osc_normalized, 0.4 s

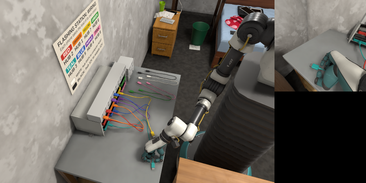R 491 -330 796, 40 25 -88, 54 -84 0, 10, tips 18 29 106, 18 65 107, 7 44 74, -10 40 66, -22 39 60. Base. Camera 846 -195 1768, -55 -35 -76, -54 84 0

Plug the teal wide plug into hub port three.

[-0.005, -0.003, -0.007, 0.000, 0.000, 0.000, 0.97, -0.003, 0.022, 0.004, 0.004, -0.034, 0.005, 0.000, 0.000, 0.000, 0.000, 0.000, 0.000, 0.000, 0.000, 0.000, 0.000, 0.000, 0.000]
